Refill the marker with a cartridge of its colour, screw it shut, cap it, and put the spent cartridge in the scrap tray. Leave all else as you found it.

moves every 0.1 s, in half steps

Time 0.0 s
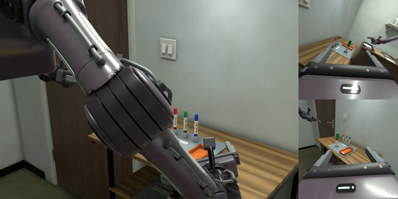C520 R535614457502508600597475500110e493546356 L442608589591508458462469413110e352540561

R499498499 L499498499
B501500504
B504501516
B508502532
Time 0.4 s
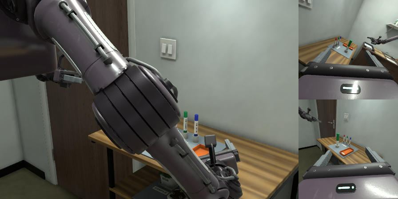C520 R536614462498508600597475504110e495545358 L438607591592508461465469411110e350540560

B512503546
B514504556
R499500501 L499500501 B516505564
B517505568
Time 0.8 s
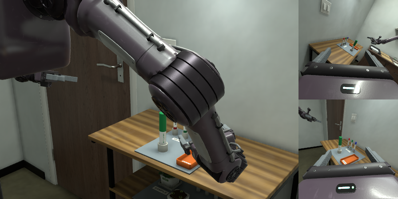C520 R536615491480508598595475521110e513546379 L416608600597508479482469407110e336540554

B517505568
B516505564
B514504557
B511503546
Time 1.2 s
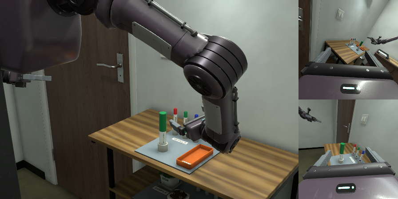C520 R529614520462508592589475539110e529545407 L391608604600508497500469405110e321540543

B508502533
B505501519
hold
hold
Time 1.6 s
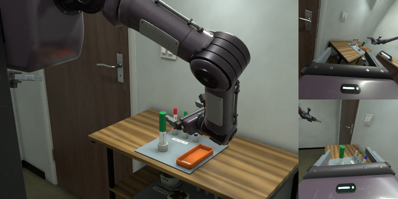C520 R527614527457508590587475543110e534545417 L385608605600508502505469405110e317540539

hold
hold
hold
hold
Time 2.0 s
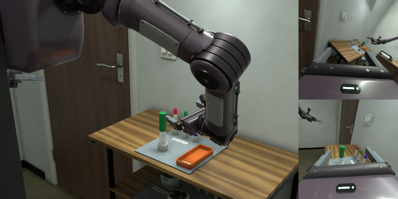C520 R527614527458508590587475543110e533546417 L385607604600508502505469405110e317540539

hold
hold
hold
R494500503490508502460 L525506483501500501460
R490500510480516503460 L552514467504498501460
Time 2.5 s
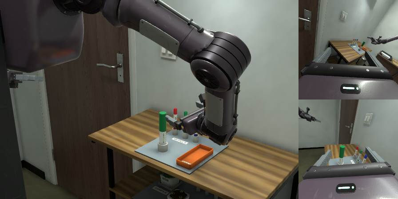C520 R526615527460510591588477542110e534544416 L387608603600508502505470405110e317540539

R487500513477518503460 L573520454506496503460
R487500510476518504500 L583522447506496503500
R487500510475518503500 L587524443509498503460
R487498510475518503460 L589524444509498503472
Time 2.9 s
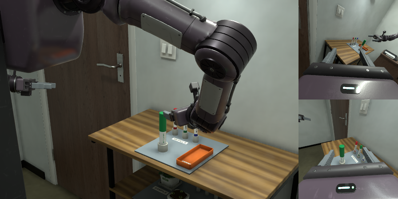C520 R524615530472526592594486532085e535539414 L405614592599510505507475404070e317543537

R486498511476520504465 L589524444507496504500
R486498511476520504500 L587524443506496503500
R486500509475518503500 L586524444506498503500
R486498509475518503500 L587524445507498504500
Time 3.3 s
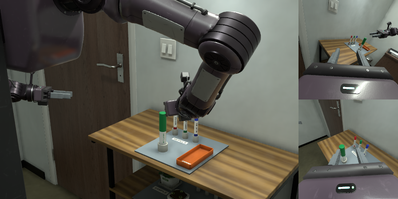C520 R521615533485543589598495520050e536535413 L425619580599511508510480403054e320550535

R486498509475520503500 L587524445507498504500
R486500509475518503500 L587524445507496504500e534552480
R486500509476518504500 L587526448507496504500
R486498509476520504500 L587526445506498503500
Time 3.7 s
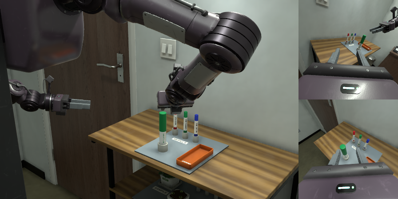C520 R518615536495559580600500505050e537536415 L445625568598514511513485402054e327561531

R485500507475520503500 L587526448506498503500
R485500507475518503500 L589526450507496504500
R483500509475518503500 L589528450507496504500
R483500509475518503500 L589528450507498504500
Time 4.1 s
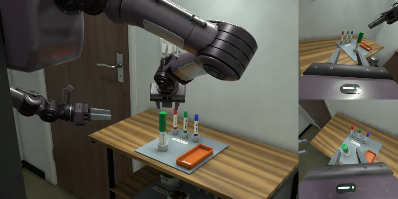C520 R515615538505574567599503490050e537542421 L465631556598515514516491402054e340573527

R483500509476518504500 L589528452507498504500
R485502507475520503500 L590528457506496503500
R483504506475520503500 L592530461506496503500e586536489
R485504507475518503500 L590532465506498503500e591526508
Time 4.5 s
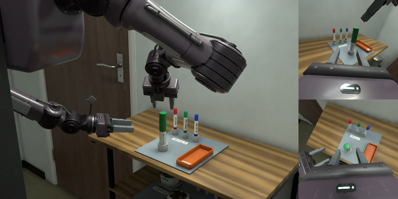C520 R511616540511585551597503475050e535553433 L486638546597517517518496402054e357582523

R487508507475518503500 L576528477506498503500e586516518
R490512504477516503500 L558522490506498503500e571508511
R493508501487508502500 L528512497
R494502497494502500500 L506502497
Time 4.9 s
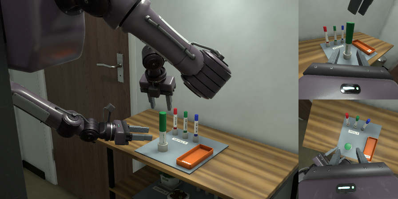C520 R510618542514592537593500465050e531560447 L500643543597517519519500402054e372584525

hold
hold
hold
hold
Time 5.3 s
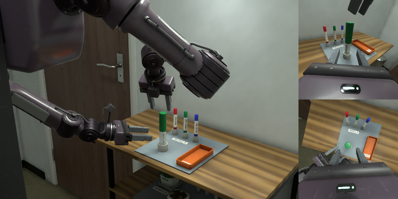C520 R510618541514592536593500464050e531560448 L500643543597518519519500402054e372584524

L497500503
R496498499
L496498499
hold
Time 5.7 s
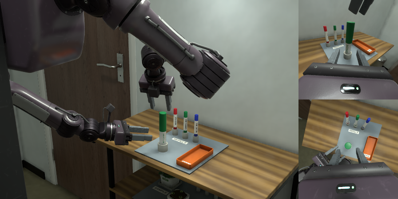C520 R510618541514592536593500465050e531560448 L500643543597518519519500402054e372584525

hold
hold
R501520507 L518512504
R504540516 L541522507e564500506
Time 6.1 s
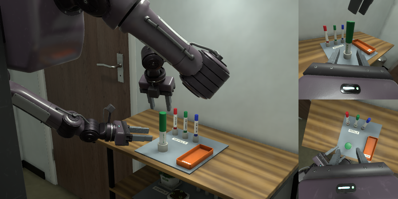C520 R510619542514592536593500464050e531560448 L501645544597518519519500402054e374584524

R507548518 L555518509e578498506
R507548518 L555514512e576496499
R503540514 L545508508
R500528508 L531504505
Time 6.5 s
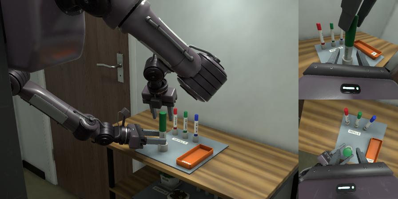C520 R512630546514592536593500465050e529562448 L513648546597517519519500402054e390583524

R496512504 L514502503
R496500501
L496498499
hold
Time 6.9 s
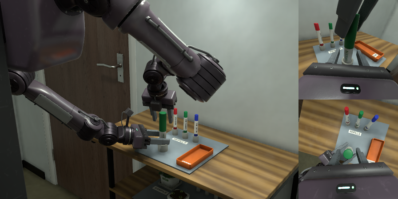C520 R512632547514592536594500465050e529562449 L515649546597517519519500402054e393583524

hold
hold
R497498497
hold
L497496497
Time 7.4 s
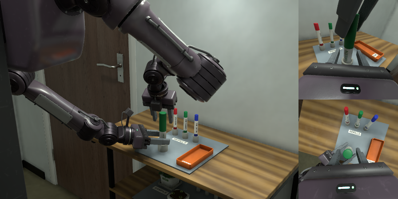C520 R512632546514592536593500465050e529562448 L516649546597518519519500402054e393583524

hold
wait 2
R497498500500500500460 L497498500500500500460
R497498500500500500460 L497498500500500500460
R497498500500500500460 L497498500500500500460
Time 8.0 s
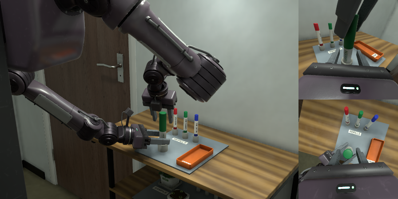C520 R512632547513592536593500465050e529562448 L516649546597518519519500402050e393583524

L497498500500500500460
R499498499500500500460 L497498500501500499464
R499498499500500500470
hold
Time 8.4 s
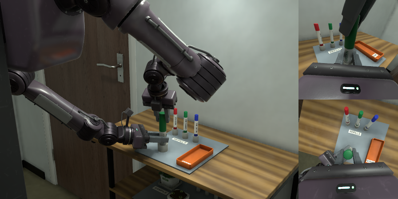C520 R512632547513592536594500465025e529562448 L515649546597517519519500402023e393583524

hold
R496490499
R497478500
R497466500
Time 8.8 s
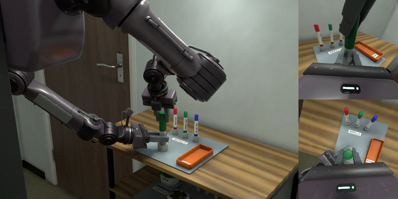C520 R512631547514592536594500465025e529562448 L515648546597517519519501402023e392583524

R497460500
R497462497
R497452500
R497448500
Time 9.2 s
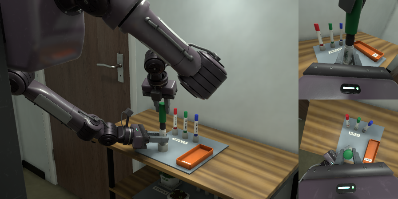C520 R512621547513592536594500465025e530561450 L515649546597517519519501402023e393583524

R497448500
R499460499
Re507490513
hold
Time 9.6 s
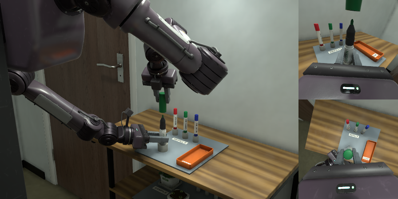C520 R512613547513592536594500465025e531559454 L515649546597517519519501402023e393583524

hold
hold
R501500476e513488479
R505508455501496499500e519480452
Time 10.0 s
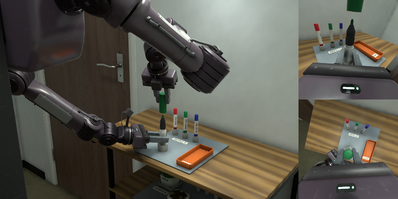C520 R512614545513592536593500464025e532558452 L515649546597517519519500402023e393583524

R505536446501494499500
R507564448500494500500
R505578458501492501500
R504584467500492500500
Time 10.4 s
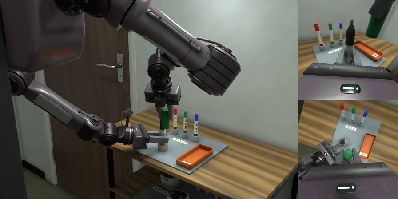C520 R514626534511592537595500469025e534555437 L515649546597517519519501402023e393583524

R501588476500494500500
R500588483500494500500
R500574489501494499500
R499556493501496499500
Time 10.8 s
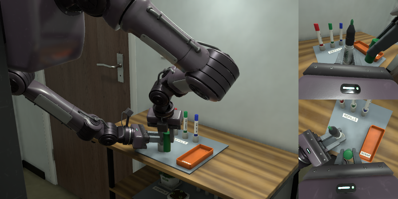C520 R515645530510592537597500474025e532557434 L515649546597517519519501402023e393583524

R496540496
R497526500
R497514500
hold
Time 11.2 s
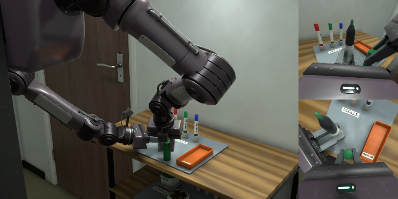C520 R515652530510592537597500475025e531559434 L515649546597517519519501402023e393583524

hold
R496498499500498500515
hold
hold
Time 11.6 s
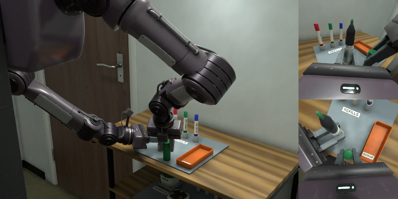C520 R514652529510592537597500476025e531559434 L515649546597517519519501402023e393583524

hold
hold
hold
R497484494
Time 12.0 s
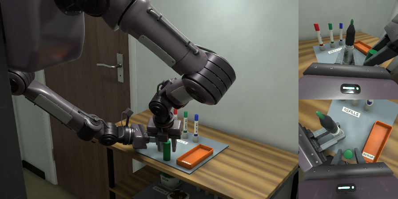C520 R514652529510592537597500475040e531559434 L515649546597517519519501402023e393583524

R494458483
R494446477499506501500
R493450479497514503500
R494456486494524506500
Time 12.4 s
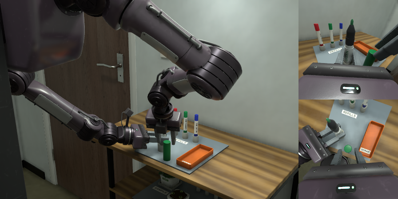C520 R513642526510593536596501470040e533554430 L515649546597517519519501402023e393583524

R496460493494532509500
R496464501493534510500
R494466506492536509500
R494466511492536509500
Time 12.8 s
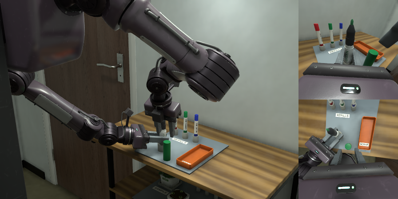C520 R513634525512595528585505447040e532557434 L515649546597517519519501402023e393583524

R495468517492536509500
R495472520492536509500
R496474521492536509500e501502568
R495474523493536510500e523470576
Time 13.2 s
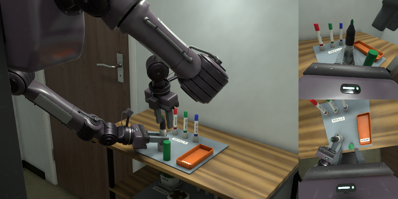C520 R512627530512597520566507426040e530561447 L515649546597517519519501402023e393583524

R493476524493536510500e536444580
R495480526490538510500e535434579
R496480527490538510500e523438573
R497482528492536509500e513450564
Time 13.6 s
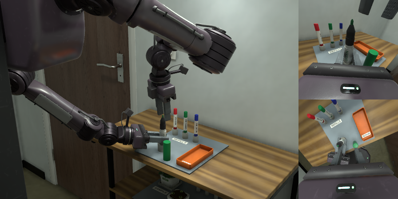C520 R512623536508599510542506410040e537548463 L515649546597517519519500402023e393583524

R496486530493536510500e505460558
R495492531493536510500e498466554
R492498531492536509500e492470554
R492512526493532507500e489478545
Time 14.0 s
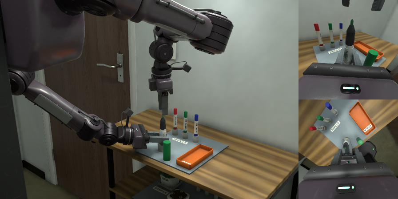C520 R512622543503600503515502401040e537540475 L516649546597517519519501402023e393583524

R494530514496526507500e490490530
R497546506499516504500e492498520
R499556501e489508514
R499556499
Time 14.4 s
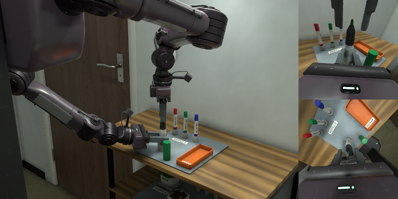C520 R511631545500600500502500400040e536539479 L515649546597517519519501402023e393583524

R497546497500500500500
R497528497
hold
hold
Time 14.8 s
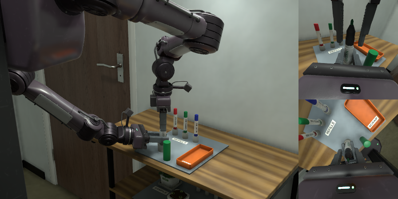C520 R511639545500600500502500400040e534542480 L515649546597517519519501402023e393583524

R497498500
hold
hold
R496498499500500500460
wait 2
R499498499
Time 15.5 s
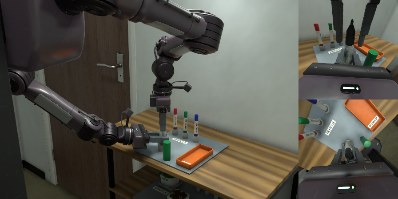C520 R511639545500600500502500400035e534542480 L515649546597517519519501402023e393583524

hold
hold
hold
hold
R499498499500492500500
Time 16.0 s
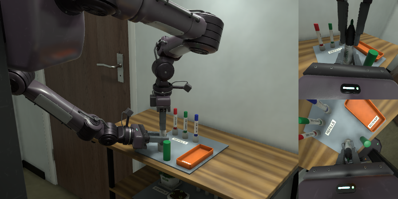C520 R511639545500600500502500400020e534542480 L515649546597517519519501402023e393583524

R499496499500476500500
R499496499501450499500
R497496500501420499500
R497496500500402500500
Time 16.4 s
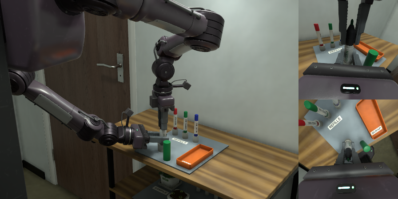C520 R511638545500600500539500408020e534540481 L516649546597517520520501402023e393583524

R497496500500396500500
R497496500501396499500
R496496499501398499500 L496498499500500500500
R497496500500398500500e500472517
